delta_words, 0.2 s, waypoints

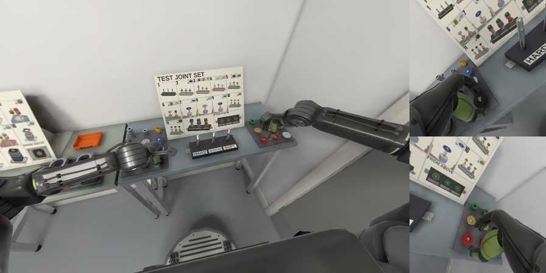R 291 461 436, 1 100 0, 1 0 100, 44, tips 15 17 124, 23 76 125, 6 76 125, -10 40 66, -22 39 60. L -195 505 313, 0 100 0, 15 0 -99, 34, tips 15 -24 124, 24 -73 125, 7 -73 125, -10 -40 66, -21 -39 59. Base. Head -10 48. Camera 1333, 0 75 67, 100 0 0

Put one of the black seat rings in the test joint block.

R right 0 close 1t500500499i500500500m500500500r500500500l500500500 L right 1 up 4 close 17t501487497i499509499m499508498r500500497l501500497 B500500500
